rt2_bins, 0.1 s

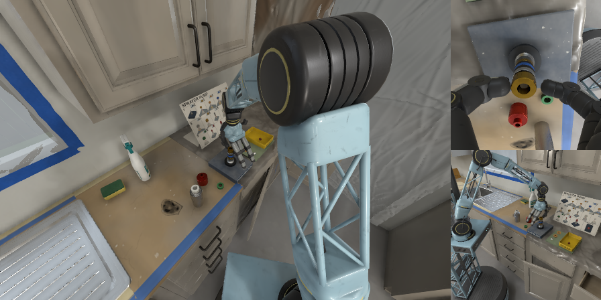R 626 288 1046, 0 1 -100, -66 -75 0, 39, tips 0 -32 158, 30 124 157, 0 30 160, -30 125 157. Base. Head 10 44. Camera 21 217 1640, 71 12 -70, 17 -99 0

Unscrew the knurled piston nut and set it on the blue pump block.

0 128 128 128 128 128 114 204 128 130 128 128 128 128 128 126 128 128 128 128 128 128 128 128 128
